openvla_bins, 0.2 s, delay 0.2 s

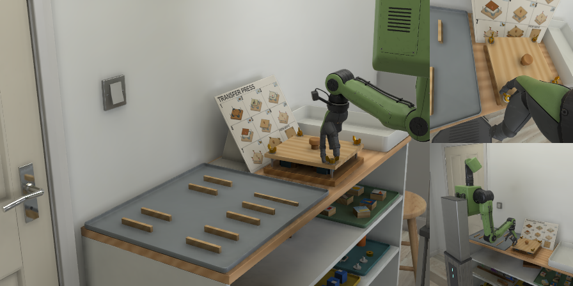R 355 36 1949, 9 97 -22, -14 23 96, 47, tips 15 8 124, 26 100 125, 6 40 64, -15 97 120. Base. Camera 766, -2 -95 -31

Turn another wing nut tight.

126 127 129 127 143 135 111 128 128 128 126 131 128 128 128 128 130 130 128 128 128 128
